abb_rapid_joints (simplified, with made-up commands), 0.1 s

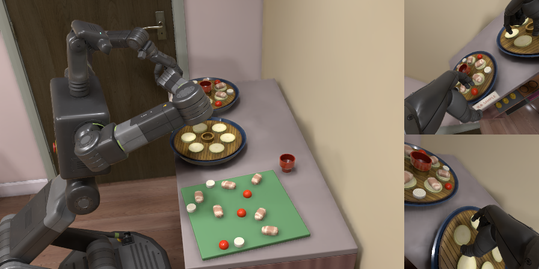R joints 122 14 -103 112 -108 79 -80, 453 33 85, 0 0 -100, 100 4 0, 43, tips 15 7 125, 15 86 125, 6 43 74, -10 40 66, -21 39 59. L joints 125 84 -97 132 84 -72 36, 401 296 118, -1 0 -100, -97 26 0, 62, tips 15 -8 124, 24 -85 126, 6 -86 126, -10 -40 66, -22 -39 60. Torso joints 200. Base. Camera 54 -1394 1063, 22 78 -58, 95 -31 -5
T_ROB_R: MoveAbsJ [121.9,13.8,-102.9,112.0,-108.0,79.1,-80.4], v10, fine, tool0;
T_ROB_R: g_MoveTo 43.1;
T_ROB_R: Set_thumb [14.9,6.8,124.6];
T_ROB_R: Set_index [15.0,86.4,125.2];
T_ROB_R: Set_middle [6.1,43.5,74.3];
T_ROB_R: Set_ring [-9.7,40.0,66.2];
T_ROB_R: Set_little [-21.5,39.2,59.4];
T_ROB_L: MoveAbsJ [124.7,84.2,-97.5,132.2,84.2,-71.8,35.7], v10, fine, tool0;
T_ROB_L: g_MoveTo 62.2;
T_ROB_L: Set_thumb [15.2,-8.1,124.4];
T_ROB_L: Set_index [24.1,-85.0,125.5];
T_ROB_L: Set_middle [6.3,-85.5,125.6];
T_ROB_L: Set_ring [-9.7,-40.0,65.7];
T_ROB_L: Set_little [-21.6,-38.8,59.5];
Set_torso [200.1];
Set_base [0.0,0.0,0.0];

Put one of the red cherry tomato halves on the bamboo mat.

T_ROB_R: MoveAbsJ [122.1,16.7,-103.4,114.0,-108.2,79.5,-80.1], v150, fine, tool0;
T_ROB_R: g_MoveTo 30.8;
T_ROB_R: Set_thumb [14.9,16.8,124.6];
T_ROB_R: Set_index [15.0,74.4,125.2];
T_ROB_R: Set_middle [6.1,43.6,74.7];
T_ROB_R: Set_ring [-9.9,40.0,65.6];
T_ROB_R: Set_little [-21.2,39.2,59.4];
T_ROB_L: MoveAbsJ [124.7,84.1,-97.4,132.2,84.2,-71.8,35.8], v10, fine, tool0;
T_ROB_L: g_MoveTo 62.4;
T_ROB_L: Set_thumb [15.4,-7.3,124.4];
T_ROB_L: Set_index [24.0,-85.2,125.5];
T_ROB_L: Set_middle [6.3,-85.7,125.6];
T_ROB_L: Set_ring [-9.7,-40.1,65.8];
T_ROB_L: Set_little [-21.1,-39.1,59.6];
